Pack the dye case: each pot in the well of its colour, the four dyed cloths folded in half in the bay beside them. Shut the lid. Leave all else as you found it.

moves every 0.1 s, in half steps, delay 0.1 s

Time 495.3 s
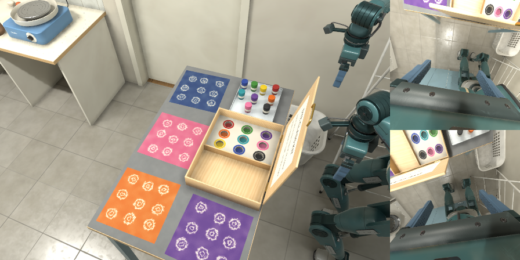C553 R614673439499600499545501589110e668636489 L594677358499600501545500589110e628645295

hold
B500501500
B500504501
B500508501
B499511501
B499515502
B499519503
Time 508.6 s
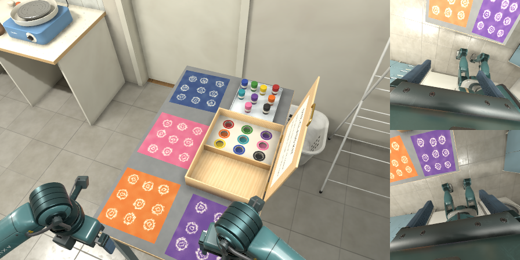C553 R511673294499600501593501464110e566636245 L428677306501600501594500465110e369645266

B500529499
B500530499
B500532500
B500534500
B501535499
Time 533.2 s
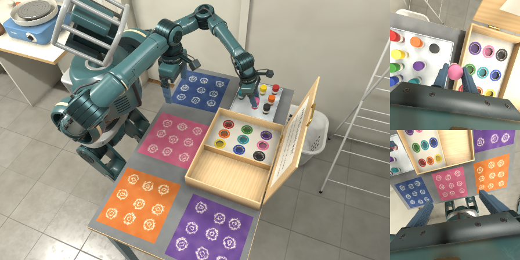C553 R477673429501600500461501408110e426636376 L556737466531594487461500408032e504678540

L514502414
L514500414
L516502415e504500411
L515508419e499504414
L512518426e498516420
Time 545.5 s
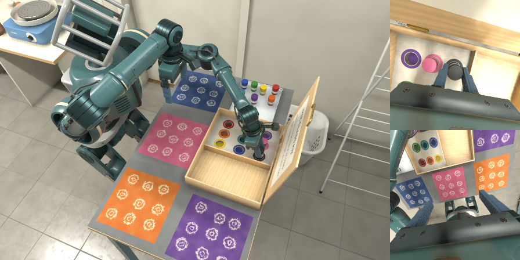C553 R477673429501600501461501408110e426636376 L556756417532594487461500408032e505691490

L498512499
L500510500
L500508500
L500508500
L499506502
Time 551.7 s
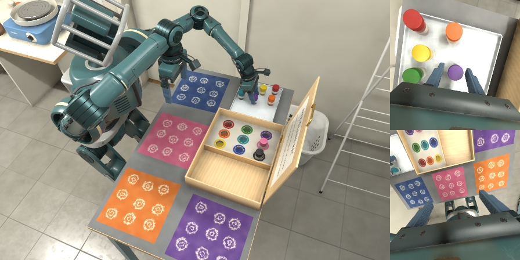C553 R477673429501600501461501408110e426636376 L562762498531594486461500408051e496689559

L500500500500500500473
hold
hold
hold
hold
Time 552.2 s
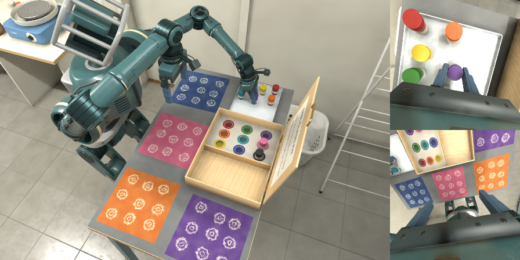C553 R477673429501600501461501408110e426636376 L562762498531594486461500408032e496689559

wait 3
L500496500
L500490500
L500480500
L500470500
L501460498
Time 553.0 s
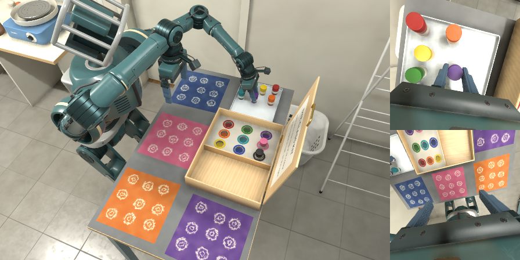C553 R477673429501600501461501408110e426636376 L562759498531594487461500408032e495689560

L501452498
L501442498
L502432494
L503432476
L507440452
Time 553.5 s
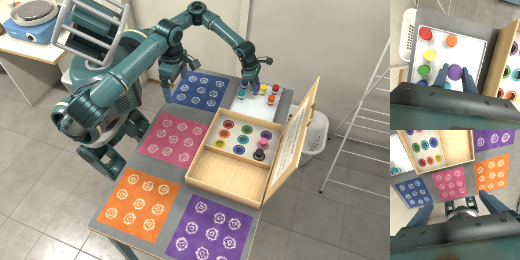C553 R477673429501600501461501408110e426636376 L562744497532594486461500408032e494685561

L509462430e527474448
L510484413e534480431
L509498409e533488427
L509502409
L511500411
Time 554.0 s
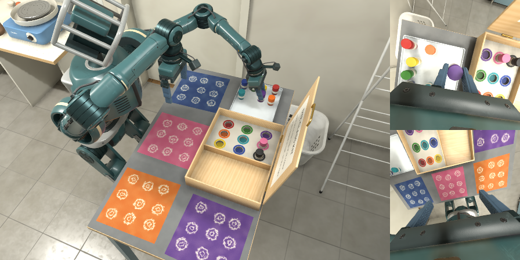C553 R477673429501600500461501408110e426636376 L564737477531594487461500408032e502680546

L509500409
L510500415
L508500419
L507504429
L505510437
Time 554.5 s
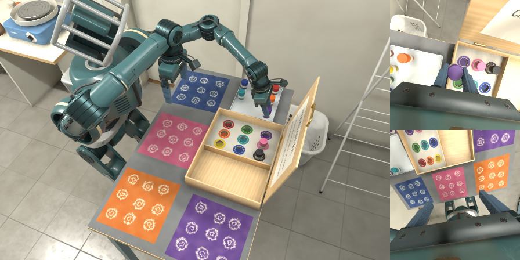C553 R477673429501600500461501408110e426636376 L567737453531594487461500408032e507680525

L504526453
L503540470
L502546486
L499542496
L500536500
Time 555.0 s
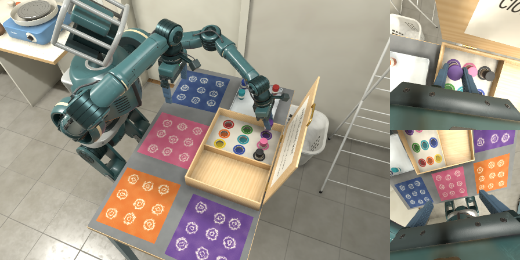C553 R477673429501600500461501408110e426636376 L568746444531594487461500408032e509685513

L499532502
L500526500
L500518500
L500512500
L500508500
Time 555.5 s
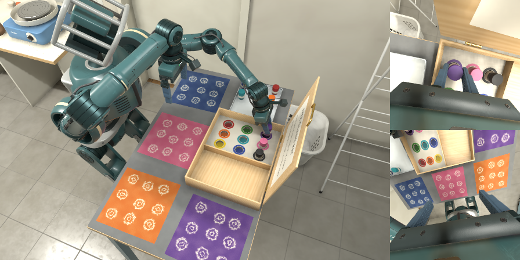C553 R477673429501600501461501408110e426636376 L568753444531594487461500408032e509689513

L500504500
hold
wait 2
L498500499
L498504499
L498508499
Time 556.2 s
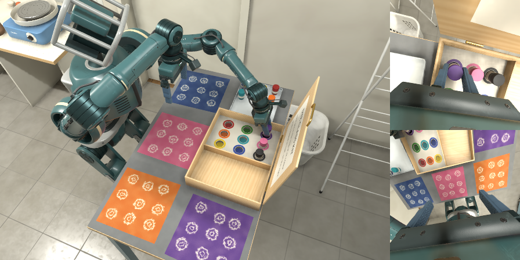C553 R477673429501600501461501408110e426636376 L568754444531594486461500408032e509689513

L500512500
L500512500
L500512500
L498512499
L500510500
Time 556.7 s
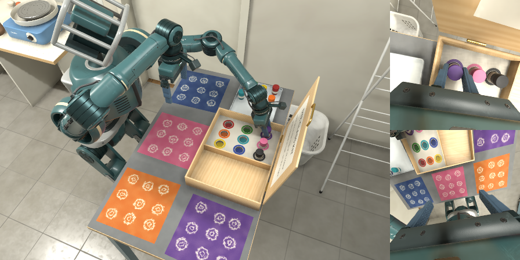C553 R477673429501600501461501408110e426636376 L568757444531594486461500408032e509691512

L500508500
L500508500
L498506499
L500504500
L500504500e499492497
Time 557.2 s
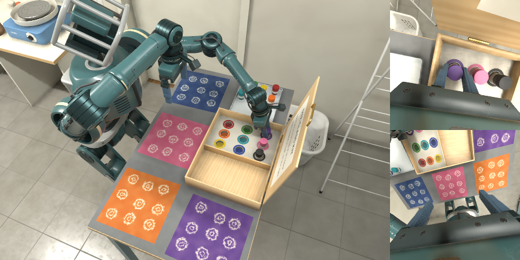C553 R477673429501600501461501408110e426636376 L568759444531594486461500408032e509692512

L500506500e499494496
L500504500e501502498
L500500500
hold
hold
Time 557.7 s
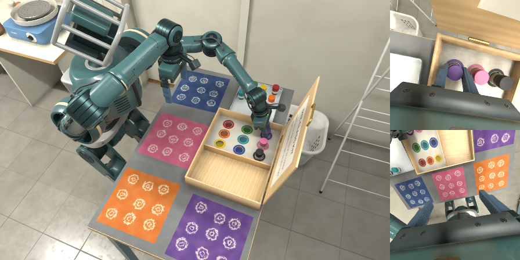C553 R477673429501600501461501408110e426636376 L568760444531594486461500408032e509691512

hold
hold
hold
L500500500500500500510
L500500500500500500508
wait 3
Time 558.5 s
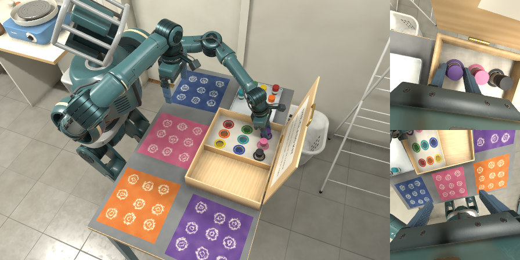C553 R477673429501600501461501408110e426636375 L568760444531594486461500408040e509691512

hold
L500496500
L500492500
L500486500
L500480500
L500470500
L500462500
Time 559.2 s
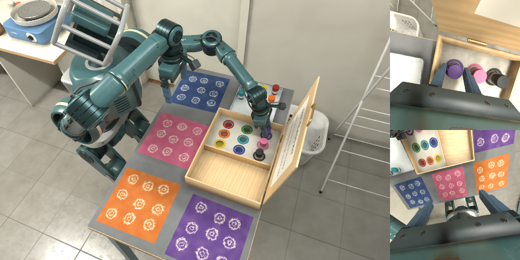C553 R477673429501600501461501408110e426636375 L568757444531594487461500408040e509690512

L500456500
L498452506
L495452524
L489460543500500500511
L481476561
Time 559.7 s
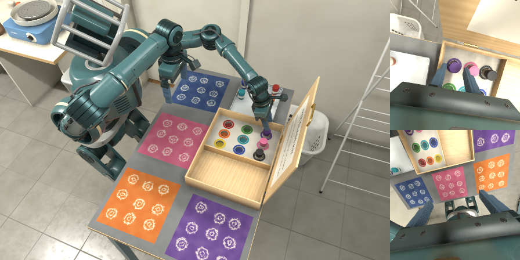C553 R477673429501600501461501408110e426636375 L567745446531594486461500408040e509684516

L475492574
L475500582e485486583
L473500586
L471502585
L473502586
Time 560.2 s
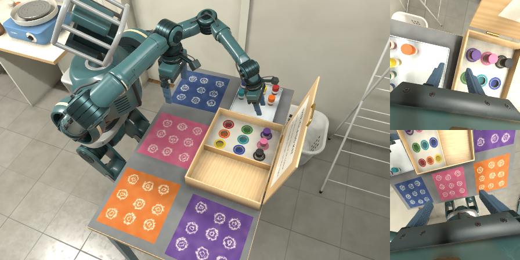C553 R477673429501600501461501408110e426636375 L560742466532594486461500408051e505680538

L473502586
L473502586
L473502582
L476502578
L478502571
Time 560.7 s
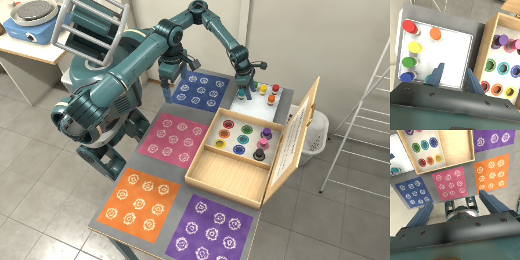C553 R477673429501600501461501408110e426636375 L553743489532594486461500408051e495682559

L479506567
L481520555
L484532543
L492542527
L496546511
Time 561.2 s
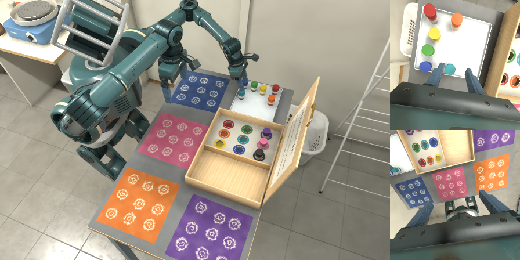C553 R477673429501600501461501408110e426636375 L547747505532594486461500408051e484687572

L499544504e503500497
L500538500e506498494
L500530500e506502494
L498528499e506508495
L500522500
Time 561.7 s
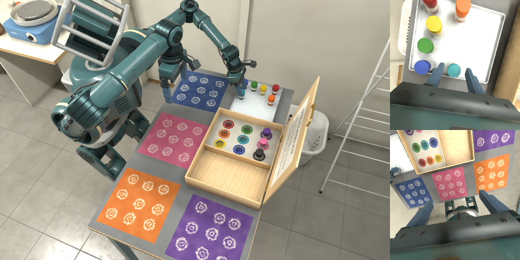C553 R477673429501600501461501408110e426637376 L547758507532594487461500408051e485688572

L500516500
L500512500
L500508500
hold
hold
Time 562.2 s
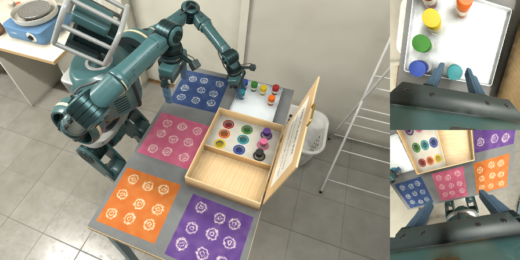C553 R477673429501600501461501408110e426636376 L547762507532594487461500408051e485690571

L500500500500500500474
hold
hold
hold
hold
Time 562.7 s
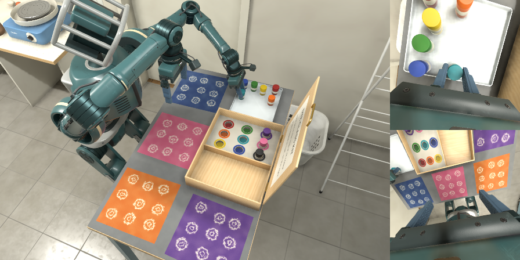C553 R477673429501600501461501408110e426636376 L547762507532594487461500408032e485690571

hold
L500500500500500500492
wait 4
L500496500
L500490500
L500482500
L500474500
L500464500
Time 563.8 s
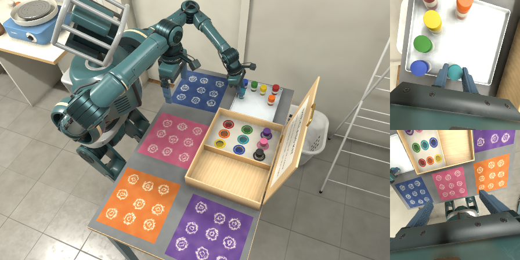C553 R477673429501600501461501408110e426636376 L547760507532594487461500408032e485689572

L501456498
L501448498
L501440496
L500434485
L499434468
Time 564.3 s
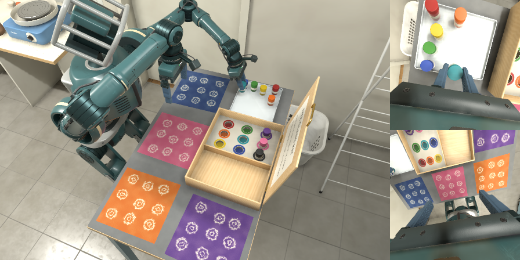C553 R477673429501600501461501408110e426636376 L547747507532594486461500408032e483687573

L497454441e530468463
L494478419
L492492410
L491498407
L492500405
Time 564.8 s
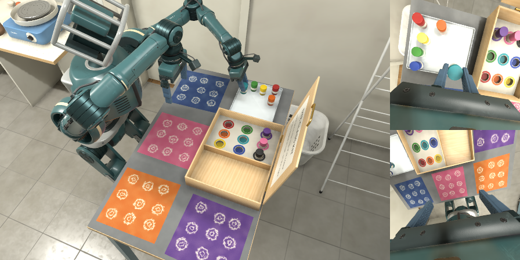C553 R477673429501600500461501408110e426636376 L546737490532594487461500408032e492680563

L493500408e538480426
L492500410e532478424
L492498410
L492500412
L492500418
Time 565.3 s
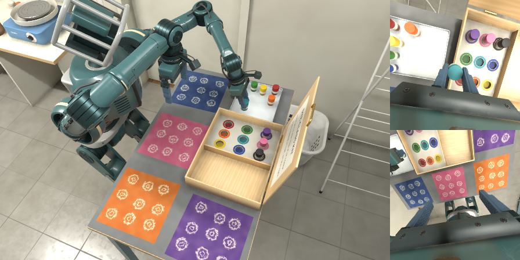C553 R477673429501600500461501408110e426636376 L544737465532594487461500408032e502675542

L492500424
L495502429
L495508436
L496520446
L497532463
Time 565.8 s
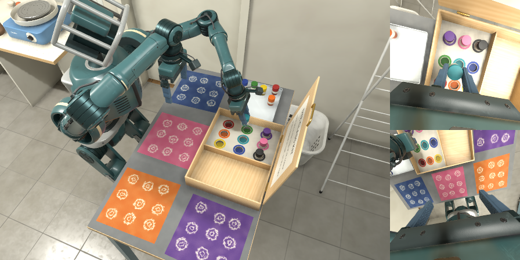C553 R477673429501600500461501408110e426636376 L542738444531594487461500408032e506675524

L498540480
L498542493
L498540499
L499534502
L499528502
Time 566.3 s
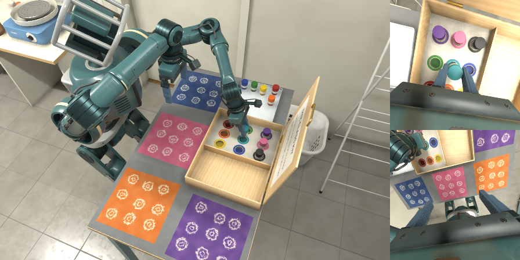C553 R477673429501600500461501408110e426636376 L542748439532594487461500408032e508680518

L500522500
L500516500
L500512500
L500508500
hold
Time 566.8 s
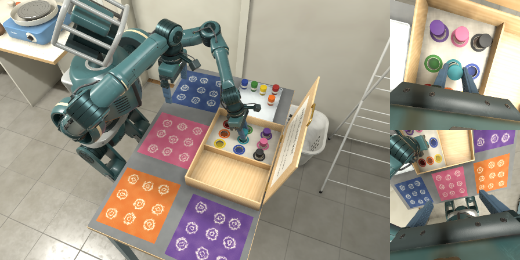C553 R477673429501600501461501408110e426636376 L542754439532594487461500408032e508683517

hold
hold
L500502500
L499506502
L499510502
L500510500
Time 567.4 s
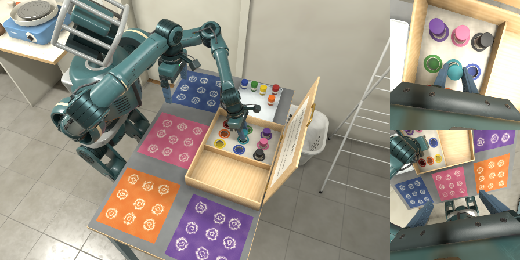C553 R477673429501600501461501408110e426636376 L542755439532594487461500408032e508684517

L500512500e500498494
L500512500
L500510500
L500510500
L499510502
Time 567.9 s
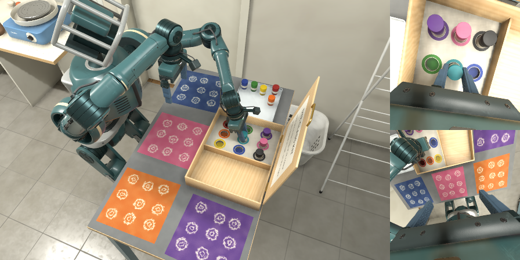C553 R477673429501600501461501408110e426637376 L542758439532594487461500408032e509684517

L499510502
L500508500
L500506500
L500504500
L500506500
L500500500
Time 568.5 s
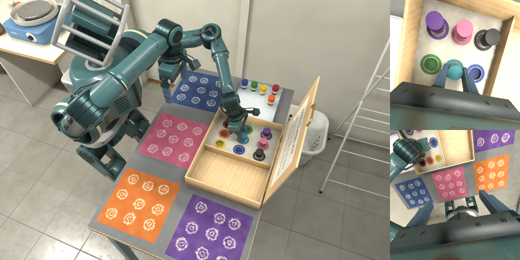C553 R477673429501600501461501408110e426636376 L542760439532594487461500408032e509685516

hold
hold
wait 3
L502500501500500500510
L502500501501500498508
hold
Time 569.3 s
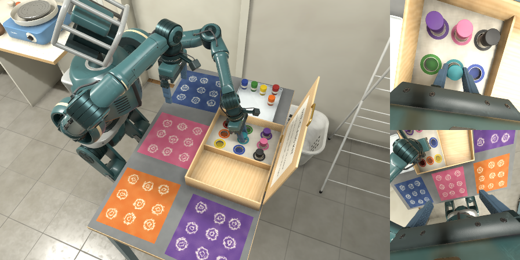C553 R477673429501600501461501408110e426637376 L542760439532594487461500408038e509685516

hold
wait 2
L500498500
L500494500
L500488500
L500480500
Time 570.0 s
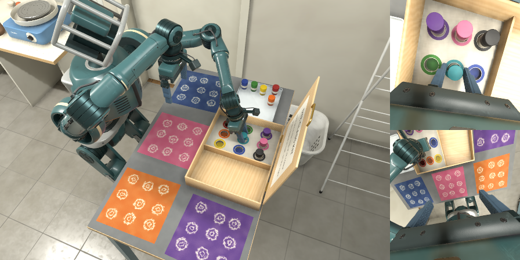C553 R477673429501600501461501408110e426637376 L542759439532594487461500408040e509685516

L500474500
L500468500
L500462500
L501456503
L503452511
